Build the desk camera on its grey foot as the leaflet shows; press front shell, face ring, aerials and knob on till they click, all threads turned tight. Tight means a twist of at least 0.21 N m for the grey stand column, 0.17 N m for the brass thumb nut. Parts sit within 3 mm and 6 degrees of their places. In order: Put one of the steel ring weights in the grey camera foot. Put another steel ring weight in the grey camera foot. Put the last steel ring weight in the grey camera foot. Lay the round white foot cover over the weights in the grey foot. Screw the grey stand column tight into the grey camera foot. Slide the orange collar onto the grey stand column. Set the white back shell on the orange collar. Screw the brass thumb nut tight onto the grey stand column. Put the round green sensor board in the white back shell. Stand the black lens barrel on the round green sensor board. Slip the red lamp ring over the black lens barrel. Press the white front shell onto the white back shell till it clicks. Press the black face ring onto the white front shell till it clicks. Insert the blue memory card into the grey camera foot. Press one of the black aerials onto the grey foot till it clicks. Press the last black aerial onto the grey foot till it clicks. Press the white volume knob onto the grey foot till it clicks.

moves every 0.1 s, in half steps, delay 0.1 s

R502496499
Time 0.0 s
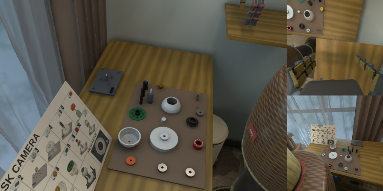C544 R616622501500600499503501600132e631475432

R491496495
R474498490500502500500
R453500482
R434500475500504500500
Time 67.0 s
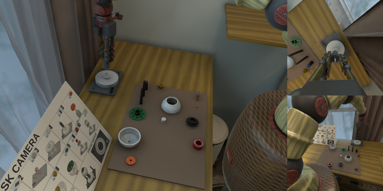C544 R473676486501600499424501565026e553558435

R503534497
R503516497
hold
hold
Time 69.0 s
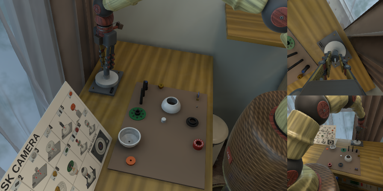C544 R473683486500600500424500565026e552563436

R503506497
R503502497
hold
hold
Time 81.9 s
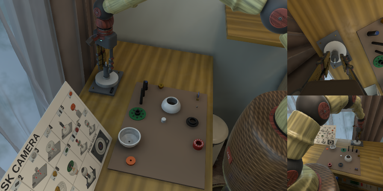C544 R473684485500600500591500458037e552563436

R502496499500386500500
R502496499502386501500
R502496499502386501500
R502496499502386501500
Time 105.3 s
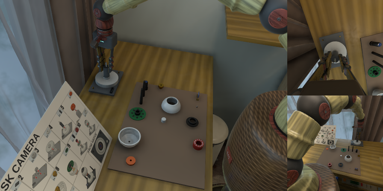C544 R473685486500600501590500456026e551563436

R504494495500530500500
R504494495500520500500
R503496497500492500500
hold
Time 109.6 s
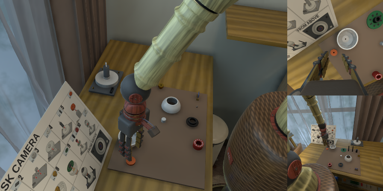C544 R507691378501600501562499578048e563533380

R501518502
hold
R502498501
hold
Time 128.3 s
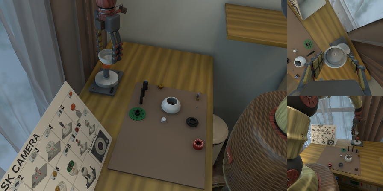C544 R476658478501600499424501565081e558544429

R479528557
R492532527
R498526506
R502514494
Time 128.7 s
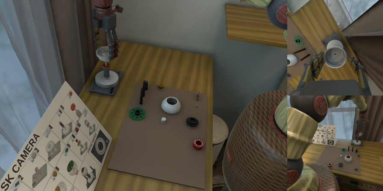C544 R473665486500600500424500565081e555553434

hold
hold
R502496499
hold
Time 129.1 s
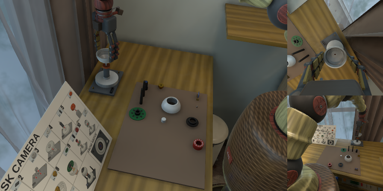C544 R473666486500600500424500565081e555553434

hold
hold
R504494495
hold
hold
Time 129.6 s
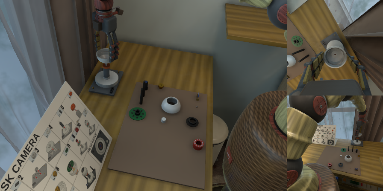C544 R473666486500600500424500565081e555553434

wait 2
R503498497
R503502497
R503504497
R502506499
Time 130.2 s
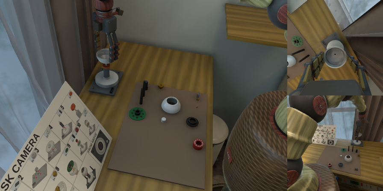C544 R473666486500600500424500565081e555553434

R502506499
R503506497
R503508497
R503508497
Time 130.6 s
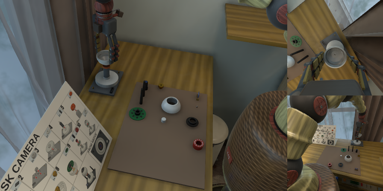C544 R473669486500600500424500565081e555554434

R503508497
R503506497
R503506497
R503506497
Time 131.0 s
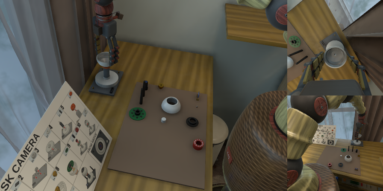C544 R473671486500600500424500565081e554555434

hold
hold
R502498499500500500514
hold
R502496499
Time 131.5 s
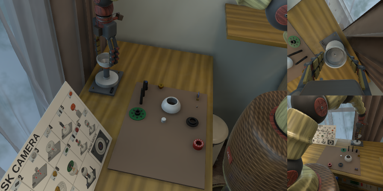C544 R473671486500600500424500565081e554556435

hold
hold
hold
hold
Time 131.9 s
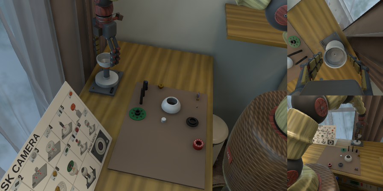C544 R473671486500600500424500565095e554556435

R503496497
hold
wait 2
R502476499
R507458498500500500460
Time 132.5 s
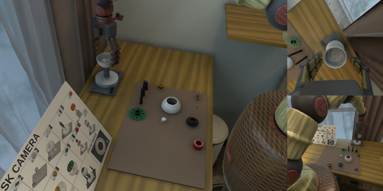C544 R473669486500600500424500565095e554555434

R526452495500500500460
R555464491500500500460
R582476489
R601488488500498500460
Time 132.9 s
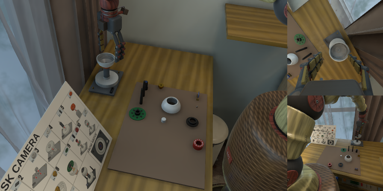C544 R483663484499600501424499565088e562544432

R612500487499498498460
R612508487499500498460
R610518486
R608526486
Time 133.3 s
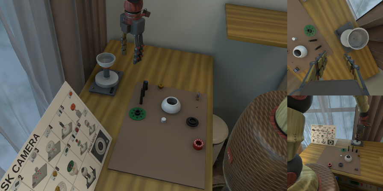C544 R506666482499600500423499564053e574533430

R608532488501498498500
R606540487
R598552487
R587562488
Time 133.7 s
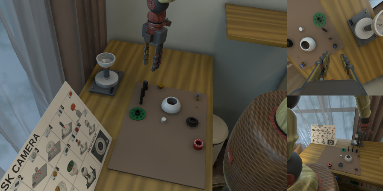C544 R530676479500600500423499564040e582529431

R563570491
R541570495
R520558495
R507540498500498500500
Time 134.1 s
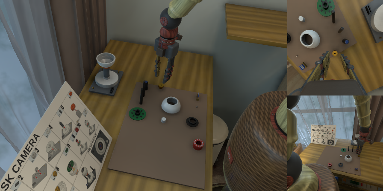C544 R537690478500600500423500563040e582535435

R503516497
R503502497
R502494499
hold
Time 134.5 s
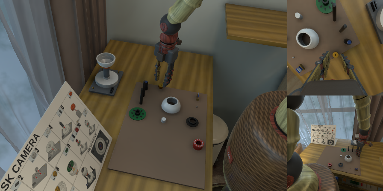C544 R537692478500600500422500563040e581537436

R502498499
R502510501
R501520502
R502524501
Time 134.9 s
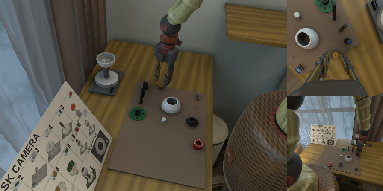C544 R537695478500600500422500563040e580538437

R502518501
R502508499
hold
hold
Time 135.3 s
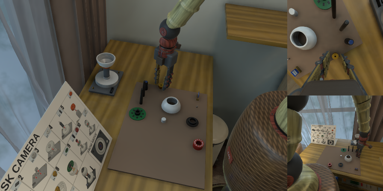C544 R537698479500600500422500563040e579540438

R501496498500500500472
R501498498
hold
hold
